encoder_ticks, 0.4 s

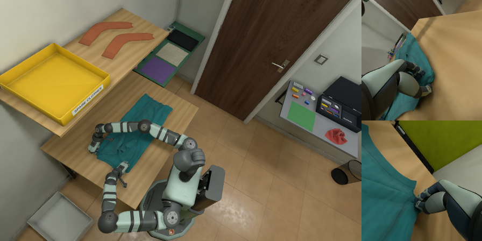R joints 99 10 47 42 19 -50 -94, 647 -75 15, -1 0 -100, 27 96 -1, 0, tips 11 33 104, 18 40 105, 2 41 107, -11 39 102. L joints 109 26 54 107 15 -20 -98, 414 -21 14, -1 -12 -99, 14 98 -12, 29, tips 14 -22 103, 17 -62 105, 3 -66 105, -11 -65 102. Torso joints 629. Base. Camera 201 387 1429, -2 -55 -83, -95 -26 20
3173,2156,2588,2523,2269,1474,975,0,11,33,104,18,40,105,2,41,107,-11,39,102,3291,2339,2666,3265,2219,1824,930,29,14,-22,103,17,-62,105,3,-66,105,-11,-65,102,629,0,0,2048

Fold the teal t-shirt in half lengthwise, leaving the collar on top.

3169,2156,2587,2521,2268,1475,975,0,18,65,85,15,21,94,5,28,99,-11,39,102,3284,2333,2666,3261,2216,1828,930,10,14,-30,102,17,-53,104,3,-56,103,-11,-54,102,629,0,0,2048
